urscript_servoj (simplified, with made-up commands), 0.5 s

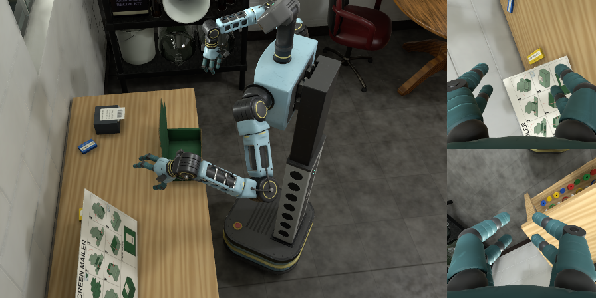R joints 71 55 -83 104 78 -85 -41, 463 -235 957, 0 0 -100, 0 100 0, 30, tips 19 -23 131, 19 23 131, -19 23 131, -19 -23 131. L joints -36 29 75 128 79 -82 -22, 323 529 1111, 77 0 -64, -64 1 -77, 91, tips 18 54 131, 19 -54 132, -19 -53 132, -19 54 132. Torso joints 776. Base. Camera -319 1272 2395, 27 -57 -77, -90 -44 1
right: servoj([1.2464, 0.9600, -1.4427, 1.8132, 1.3562, -1.4822, -0.7192])
right: rq_move(187)
right: set_thumb([0.019, -0.023, 0.131])
right: set_index([0.019, 0.023, 0.131])
right: set_middle([-0.019, 0.023, 0.131])
right: set_ring([-0.019, -0.023, 0.131])
left: servoj([-0.6202, 0.5030, 1.3073, 2.2418, 1.3780, -1.4345, -0.3897])
left: rq_move(47)
left: set_thumb([0.018, 0.054, 0.131])
left: set_index([0.019, -0.054, 0.132])
left: set_middle([-0.019, -0.053, 0.132])
left: set_ring([-0.019, 0.054, 0.132])
set_torso([0.776])
set_base([0.000, 0.000, 0.0000])

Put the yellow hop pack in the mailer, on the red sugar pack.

right: servoj([1.2464, 0.9618, -1.4427, 1.8154, 1.3561, -1.4821, -0.7188])
right: rq_move(186)
right: set_index([0.019, 0.022, 0.131])
right: set_middle([-0.019, 0.022, 0.131])
right: set_ring([-0.019, -0.024, 0.132])
left: servoj([-0.6206, 0.5008, 1.3095, 2.2445, 1.3789, -1.4351, -0.3899])
left: set_index([0.019, -0.053, 0.131])
left: set_middle([-0.019, -0.054, 0.132])
left: set_ring([-0.019, 0.055, 0.132])
set_base([0.020, 0.022, -0.2902])
